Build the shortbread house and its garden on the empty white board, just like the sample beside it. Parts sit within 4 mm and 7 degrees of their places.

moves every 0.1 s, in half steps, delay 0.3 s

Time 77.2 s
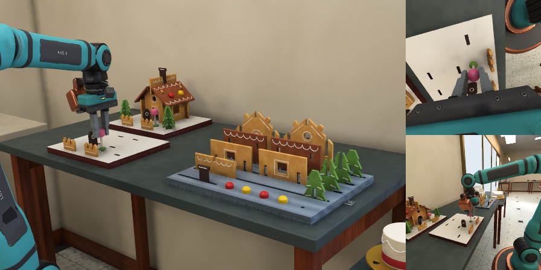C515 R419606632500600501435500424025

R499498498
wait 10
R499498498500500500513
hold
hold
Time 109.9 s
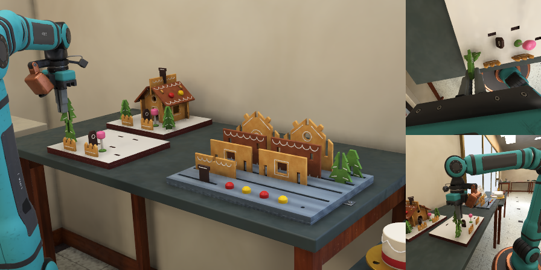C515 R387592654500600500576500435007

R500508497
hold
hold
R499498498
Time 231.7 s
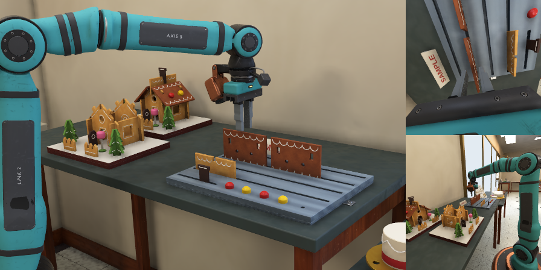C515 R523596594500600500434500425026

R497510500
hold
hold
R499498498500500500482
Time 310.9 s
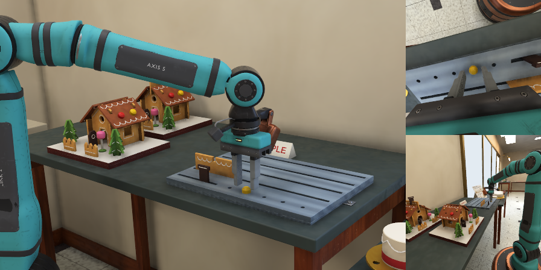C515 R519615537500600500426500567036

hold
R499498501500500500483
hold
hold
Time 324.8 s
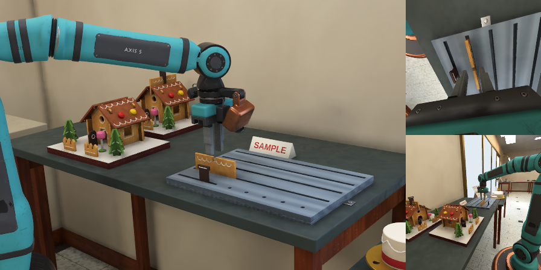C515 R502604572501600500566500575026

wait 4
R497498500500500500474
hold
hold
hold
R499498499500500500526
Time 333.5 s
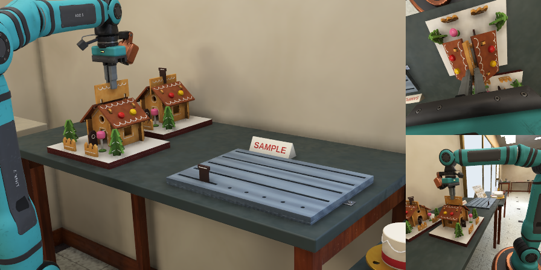C515 R426575658500600500424500565007

R500510497
R500510497
R500510497
R499510498
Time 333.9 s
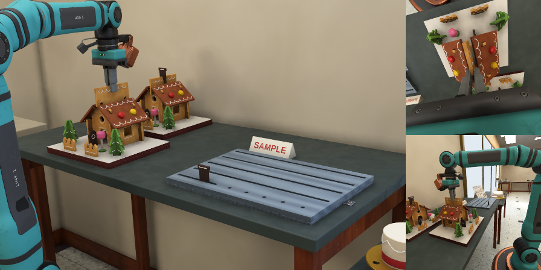C515 R426578657500600500424500565007

R499510498
R499510496
R500510497
R500508497
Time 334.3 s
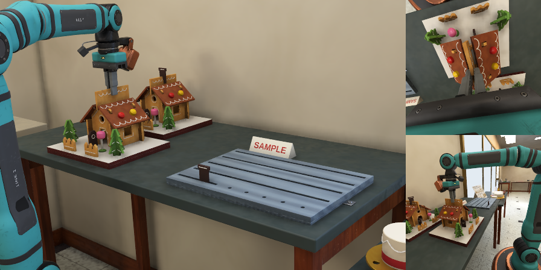C515 R426580658500600500424500565007

R499508498
R499506498
hold
hold
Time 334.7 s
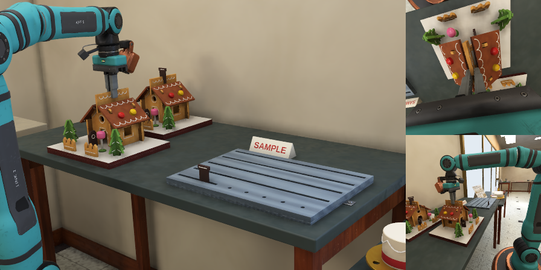C515 R426582657500600500424500565007

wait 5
R499498496500500500515
hold
hold
R499498498
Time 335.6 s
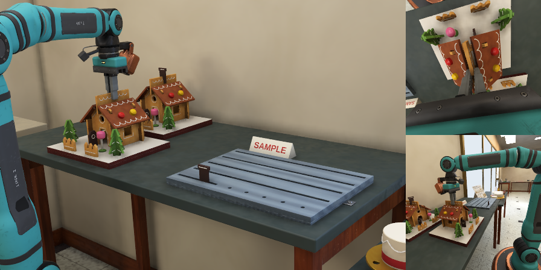C515 R426583658500600500424500565007

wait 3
R500482497
R500468497
R500456494
R505454490
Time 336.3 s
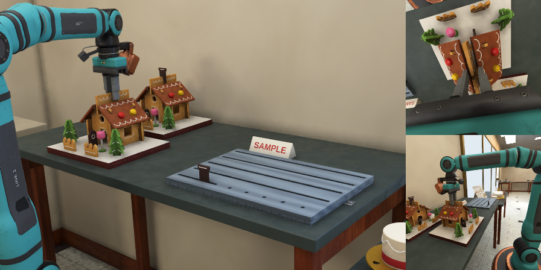C515 R426583657500600500424500565022

R516460473500502500500
R530468456500506500500
R543480431500516500500
R555490417500526500504
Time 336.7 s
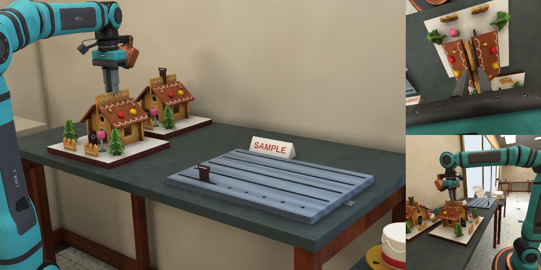C515 R426577657500600500424500565022

R563498406500534500500
R567502403500538500500
R563508407500542500500
R561510411498544499500
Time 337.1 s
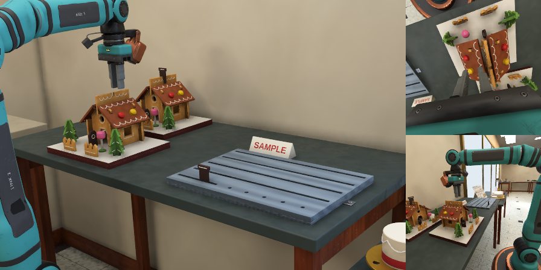C515 R435573644500600500432500573026

R555512417498544499500
R554512420498542499500
R552514423499542497500
R552516424499542497500
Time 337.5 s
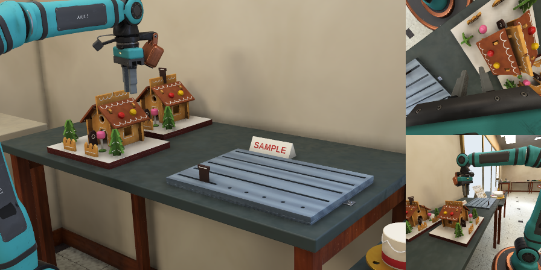C515 R445574630499600501451499587026

R549514426499544497500
R549516428498544500500
R549518430498544500500
R550518429498544500500
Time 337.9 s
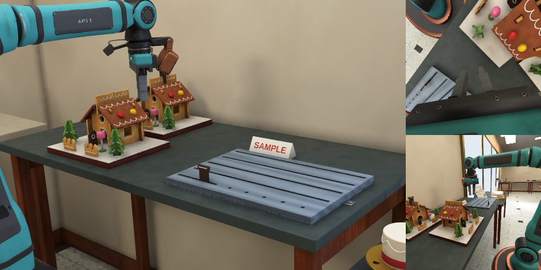C515 R455577616499600501476499597026

R549520428498544498500
R549520426500542498500
R550522424500542498500
R551524422500544498500
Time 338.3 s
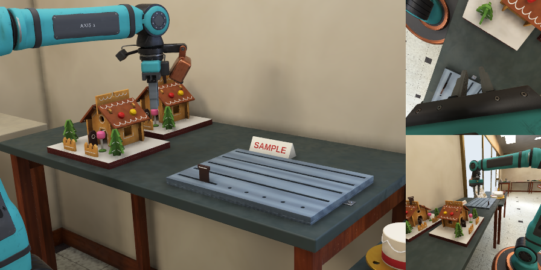C515 R464580603499600501503499600026

R553526421498544499500
R556530417497544499500
R562534413497542499500
R564540407498542501500
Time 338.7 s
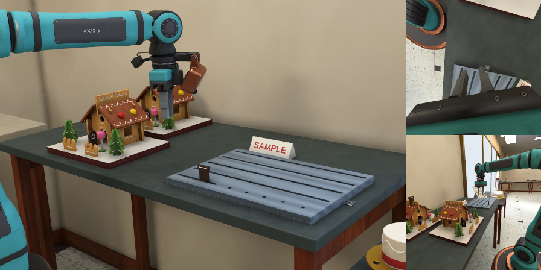C515 R474585589500600501530499595026

R563544409500536500500
R558548414499532498500
R547550430
R536550447497510500500
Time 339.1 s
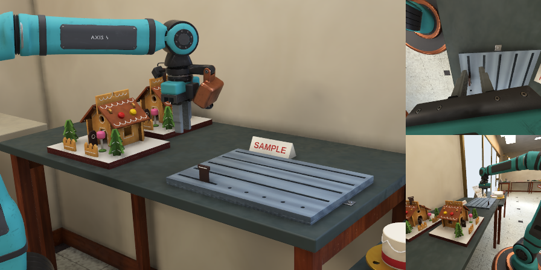C515 R485591574500600501555499584026

R522542467
R509534484
R502518496
hold
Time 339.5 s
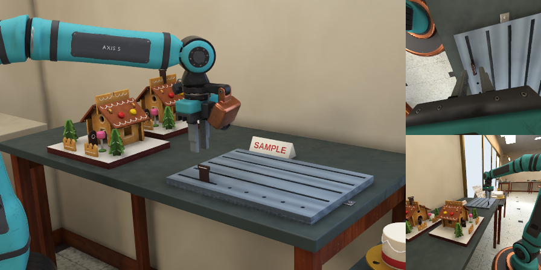C515 R494600560500600501566499575026

hold
hold
hold
hold
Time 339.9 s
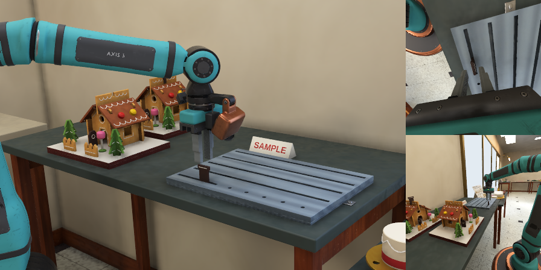C515 R495605558500600500567500574026

R497500500
R496500501
hold
hold
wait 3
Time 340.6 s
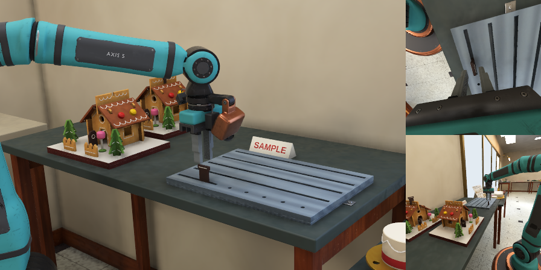C515 R495605558500600500567500574026

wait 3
R500508500
R499520501
R499532501
R497536500500500497500
R499532499
R497524500
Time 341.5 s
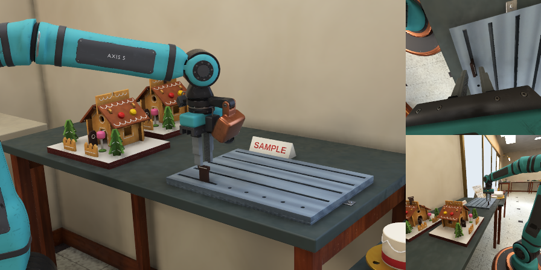C515 R495607559500600500567500574026

R497512500500500500500
hold
hold
R499498499500500500482
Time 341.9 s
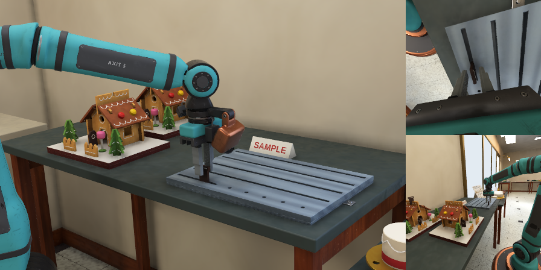C515 R495613559501600500567499574026

hold
hold
hold
hold
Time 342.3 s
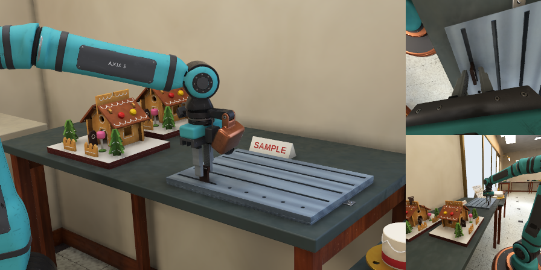C515 R495613559500600500567500575013

hold
R497484500
R499470501
R494456505
R489452512
R477446528
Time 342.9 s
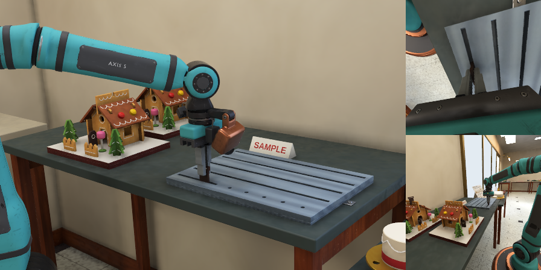C515 R495613559500600500567500575007

R466442546
R452438567
R442436579
R435436590
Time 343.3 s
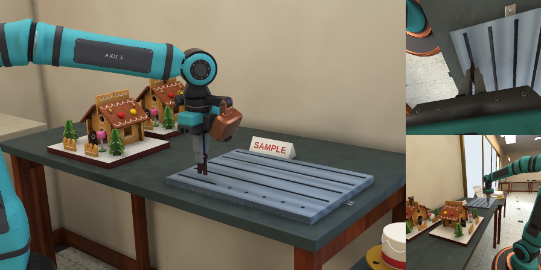C515 R494605561501600500567500574007

R432440593
R432442595501498501500
R432444595
R431448596
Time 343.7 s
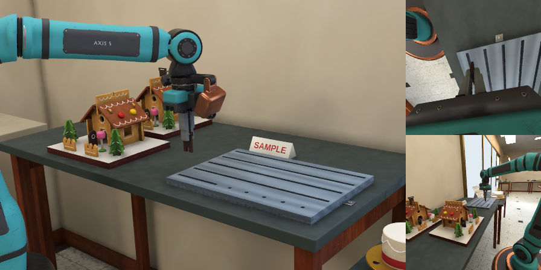C515 R483592577501600500567500574007

R430450596
R430452596
R430452599
R430456599501498502500
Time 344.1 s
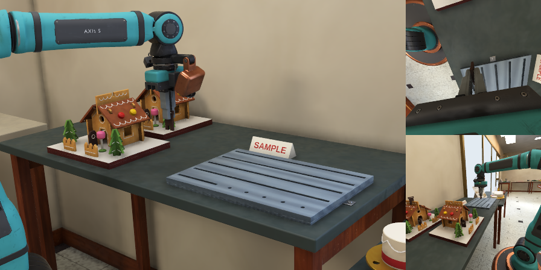C515 R472583592501600500566500575007

R428456600
R428460600
R429460601
R429462601
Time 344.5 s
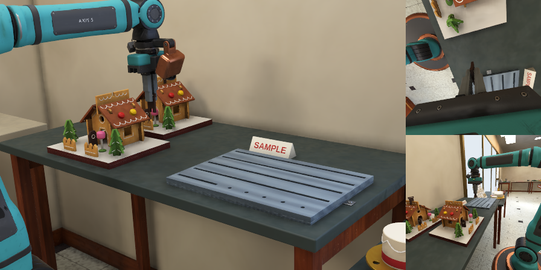C515 R459575610501600500566500575007

R429466601
R427470602
R427472602
R432480596
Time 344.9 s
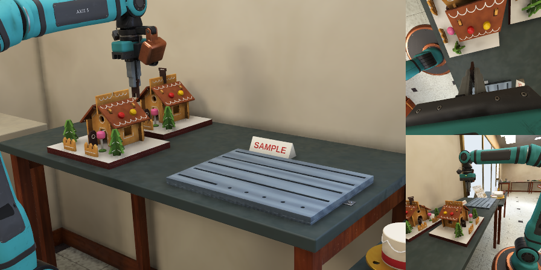C515 R447568628501600500565500576007

R439488585500498500500
R451502569
R462512554
R478520529
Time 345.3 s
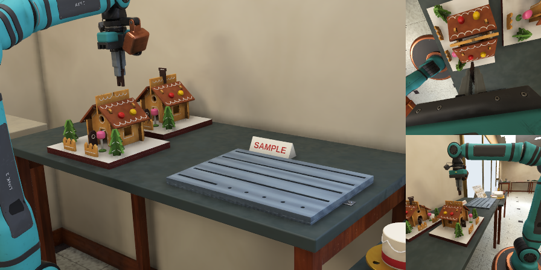C515 R432563649501600500565500576007

R489522512
R497516500
hold
R499500498503500500500
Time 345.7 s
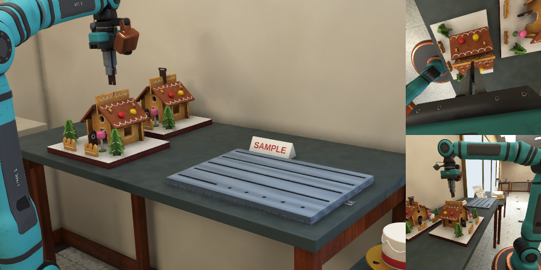C515 R426564658501600499565500576007

hold
hold
hold
hold
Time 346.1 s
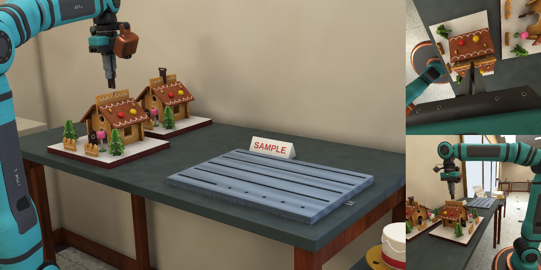C515 R426567658501600500565499576007

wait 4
R500502497
R500506497
R499510496
R499510496
R499510496
